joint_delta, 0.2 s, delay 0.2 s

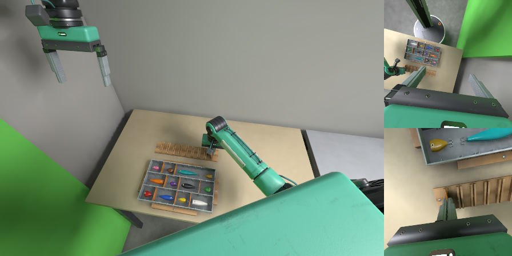R joints 15 20 -18 89 23 -96 45, 543 -279 874, 0 0 -100, 47 88 0, 1. L joints 132 15 -131 83 140 -89 22, 583 115 1380, -24 14 -96, 41 91 3, 110. Torso joints 863. Base. Head -19 50. Camera 129 -26 1648, 60 -21 -77, -32 -95 0

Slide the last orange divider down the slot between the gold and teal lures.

R507512500543516457517499 L501500500500500499500500 T499 B500500500
